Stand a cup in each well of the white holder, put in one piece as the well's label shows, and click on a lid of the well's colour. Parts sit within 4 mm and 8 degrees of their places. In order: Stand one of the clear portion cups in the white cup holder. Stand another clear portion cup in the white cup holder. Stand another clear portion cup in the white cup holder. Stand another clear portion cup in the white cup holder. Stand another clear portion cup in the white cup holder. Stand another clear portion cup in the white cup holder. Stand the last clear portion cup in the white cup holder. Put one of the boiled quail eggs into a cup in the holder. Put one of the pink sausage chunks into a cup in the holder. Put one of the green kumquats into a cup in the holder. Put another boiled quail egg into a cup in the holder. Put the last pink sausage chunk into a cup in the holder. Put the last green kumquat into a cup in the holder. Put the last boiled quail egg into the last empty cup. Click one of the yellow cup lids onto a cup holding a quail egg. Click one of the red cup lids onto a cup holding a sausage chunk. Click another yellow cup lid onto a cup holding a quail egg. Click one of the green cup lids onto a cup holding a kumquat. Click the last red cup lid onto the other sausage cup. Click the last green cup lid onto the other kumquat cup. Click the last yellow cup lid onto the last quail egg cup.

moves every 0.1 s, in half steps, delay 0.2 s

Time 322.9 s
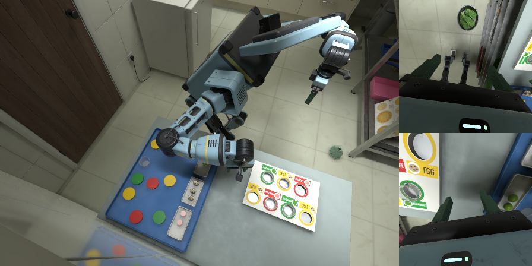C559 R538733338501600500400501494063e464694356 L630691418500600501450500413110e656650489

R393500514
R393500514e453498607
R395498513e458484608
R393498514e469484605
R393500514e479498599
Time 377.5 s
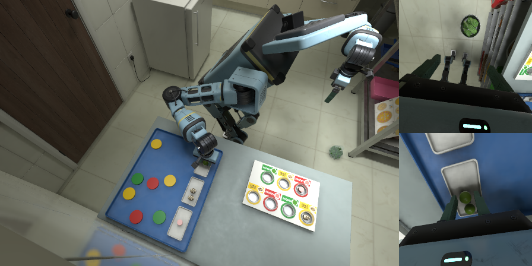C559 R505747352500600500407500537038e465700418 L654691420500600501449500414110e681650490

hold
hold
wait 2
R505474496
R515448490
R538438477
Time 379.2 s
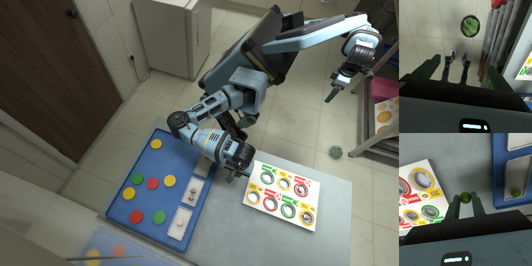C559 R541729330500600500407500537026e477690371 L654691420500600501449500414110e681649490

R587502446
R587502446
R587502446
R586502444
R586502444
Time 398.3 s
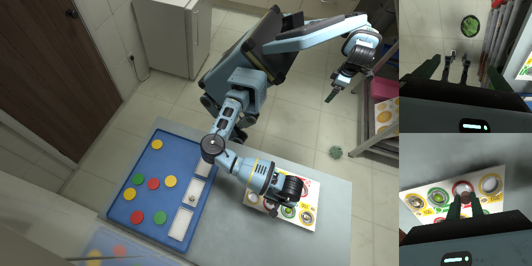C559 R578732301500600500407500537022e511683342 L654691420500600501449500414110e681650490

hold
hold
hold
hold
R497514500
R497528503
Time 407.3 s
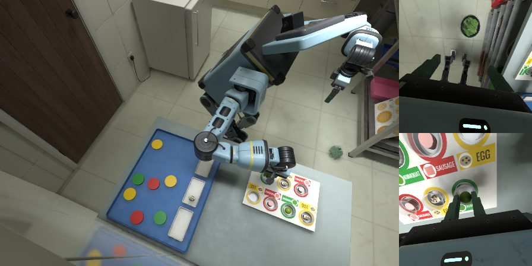C559 R581739333500600500407500536033e504685345 L654691420500600501449500414110e681650490

hold
hold
R478484495
R454472488500500500495
R428472481
R409480476
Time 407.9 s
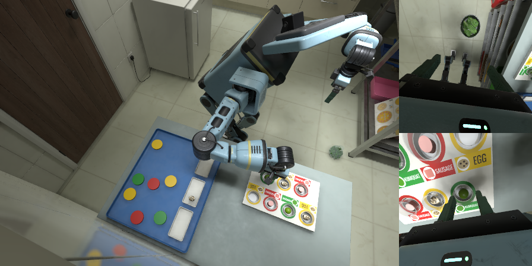C559 R577737332500600500407500536046e502685346 L654691420500600501449500414110e681650490

R400490475
R399494473
R401496472
R399498473
R399500473
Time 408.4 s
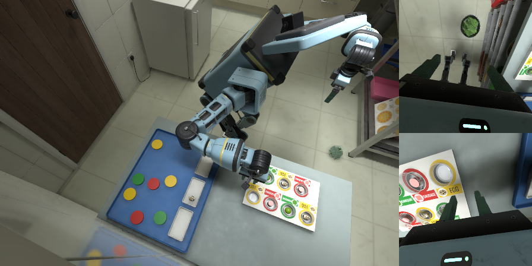C559 R552733325500600500407500536041e486690360 L654691420500600501449500414110e681650490

R399500473
R399500473
R399500473
R398502472
R399506473
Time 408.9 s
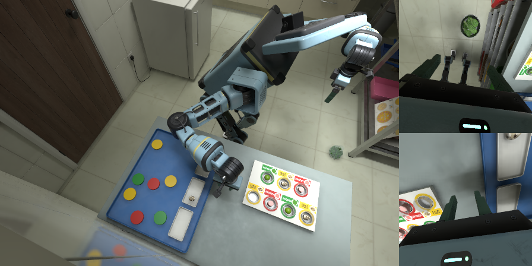C559 R524733317500600500407500536041e476694375 L654691420500600501449500414110e681650490

R399510473
R402514474
R417520477e493490513
R435524483e496496508
R461522490e498500504
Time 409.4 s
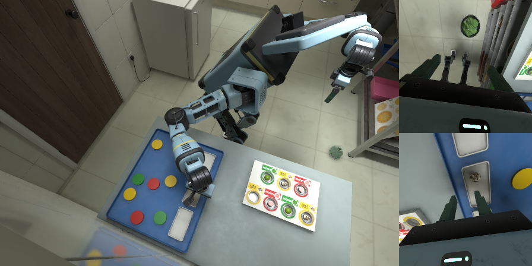C559 R497735310501600500407500536041e472695382 L654691420500600501449500414110e681650490

R483518495e500502500
R496510498
hold
hold
hold
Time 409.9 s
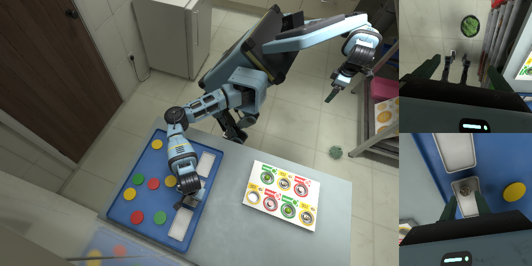C559 R490740308500600500407500536041e472694383 L654691420500600501449500414110e681649491

hold
R497516497
R493530495
R496530495
R500524500
R500516500
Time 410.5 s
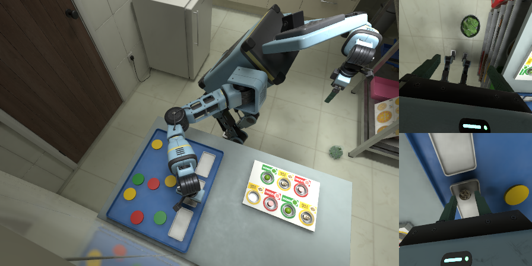C559 R489744307500600500407500537041e472695383 L654691420500600501449500414110e681649491

R500510500
hold
hold
R500504500500500500487
hold
hold
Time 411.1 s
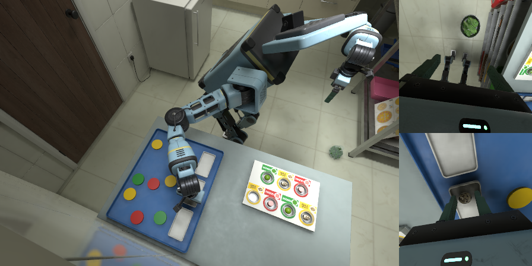C559 R489747307500600500407500536041e472696383 L654691420500600501449500414110e681649491

hold
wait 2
R506476501
R516450500
R541438500
R565440501
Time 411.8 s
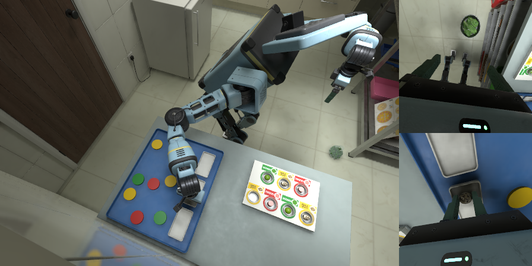C559 R489745307500600500407500537030e472696383 L654691420500600501449500414110e681649490

R584454502
R592470500
R598482501
R601488501e522486460
R599494502
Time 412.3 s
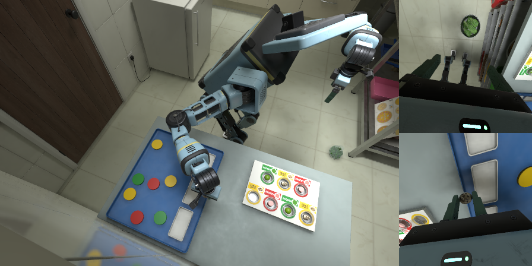C559 R507731308500600499407500536030e475693376 L654691420500600501449500414110e681649490

R599500502
R600502500
R600504500
R599506502
R597508502
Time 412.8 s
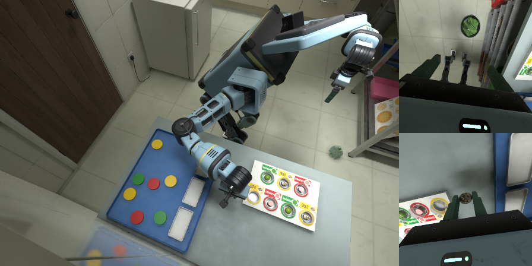C559 R535730308500600500407500537030e483691364 L654691420500600501449500414110e681650490

R584510502
R565514501
R538514500
R517512499
R506508501
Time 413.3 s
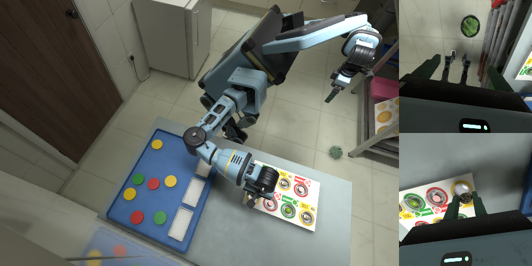C559 R559732309500600500407500536030e495688352 L654691420500600501449500414110e681650490

hold
hold
hold
hold
R498514501
R497526503
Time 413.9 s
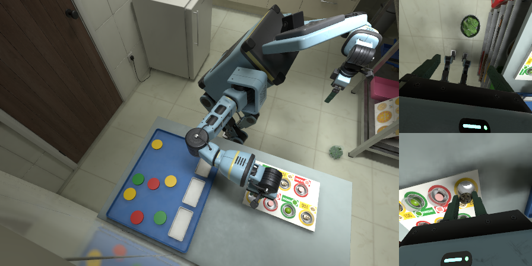C559 R561734309500600500407500536030e496688351 L654691420500600501449500414110e681650490

R496524501
R497514500
R500506500
R500502500500500500521
hold
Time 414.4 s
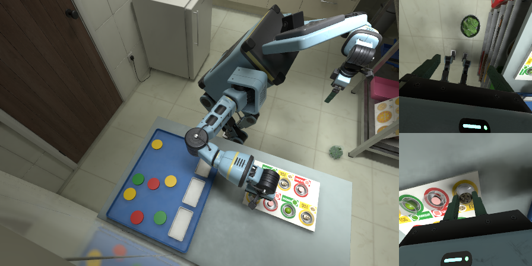C559 R561739309500600500407500536030e495688352 L654691420500600501449500414110e681650490

R500500500
hold
hold
hold
hold
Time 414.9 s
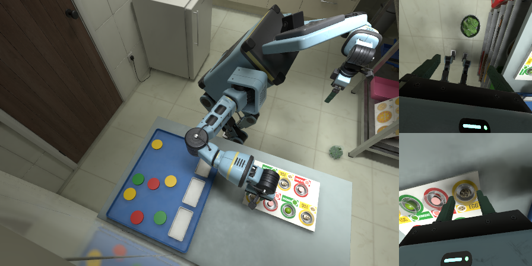C559 R561739309500600500407500536051e495688352 L654691420500600501449500414110e681650490

R482484512500494500500e486498511
R460470524500486500517e468502528
R435472537500482500500e449510548
R418482548500478500500e437514566
R410490551500476500500
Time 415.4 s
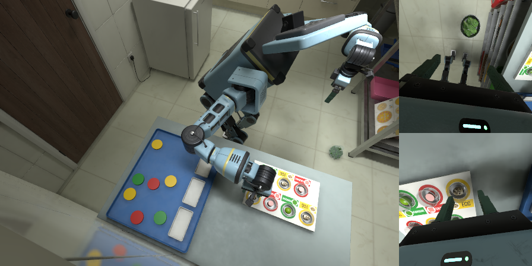C559 R555735313500600499405500530062e492688355 L654691420500600501449500414110e681649490

R410492554503476500500
R410494554503476500500
R409498553500476500500
R409500553500476500500
R409500553501476502500e465508597
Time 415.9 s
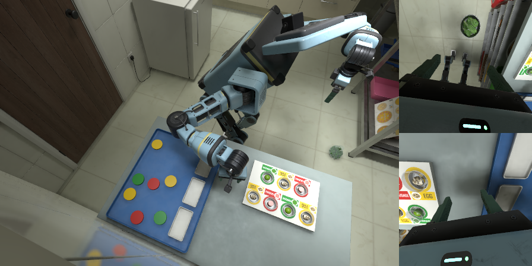C559 R530733327500600500400500508068e475693376 L654691420500600501449500414110e681650490

R410500551501476502500e472504597
R412500553501476502500e478504600
R410500554501476502500
R409498553500476500500
R409498553500476500500
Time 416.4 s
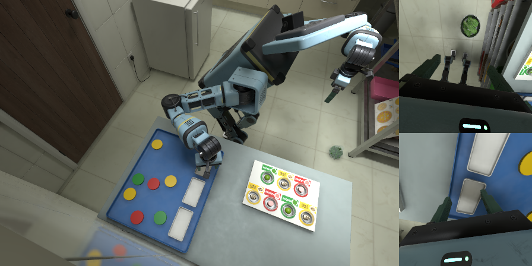C559 R505733341500600500401500485068e466696403 L654691420500600501449500414110e681650490

R409500553501476502500
R410500551501474502500
R410500551500474500500
R409500553500476500500
R409502553501476502500
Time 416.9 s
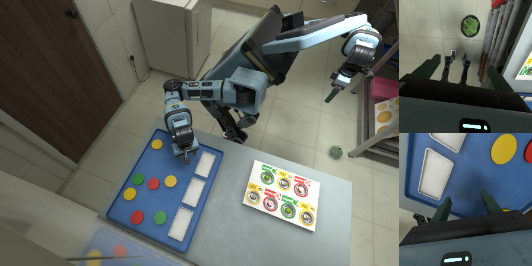C559 R480733355500600500408500462068e466697428 L654691420500600501449500414110e681650490

R410504554501476502500
R412508553500476500500
R410514551500476500500e513506536
R414522549501476502500
R430532541501480502500
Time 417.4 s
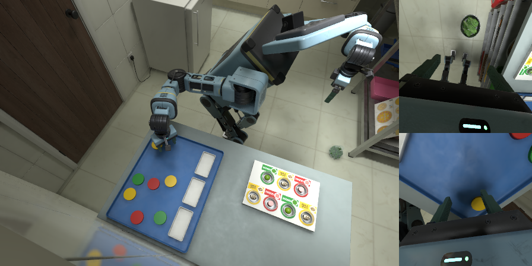C559 R455734370501600500419501442068e469695444 L654691420500600501449500414110e681650490

R448538531500484503500
R470534517498490501500
R488522507
R497512500
R502504499
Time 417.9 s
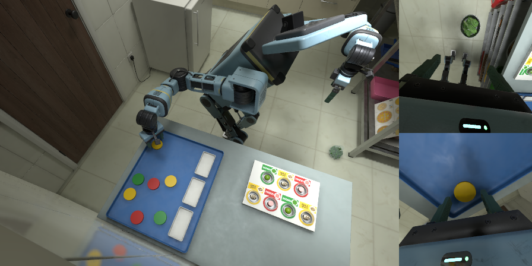C559 R440743378500600500428500431068e472698449 L654691420500600501449500414110e681650490

R502500499
hold
hold
R501516502
R501532504
R501532504
